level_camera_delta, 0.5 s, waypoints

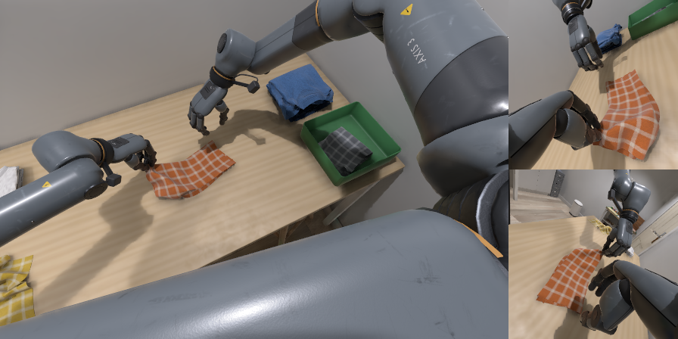R -120 550 430, 2 100 1, -85 2 -53, 38, tips 17 19 123, 26 74 124, 6 74 125, -15 74 121. L -299 570 309, -1 100 -2, -42 -2 -91, 0, tips 17 -40 124, 24 -55 124, 6 -53 126, -13 -48 121. Base. Camera 663, 0 89 46, 100 0 0

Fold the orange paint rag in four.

R482520498500486501500t500500500i500500501m500500500r500500500 L483522501502495499500t503473487i499514494m500511495r500499500 B500500500
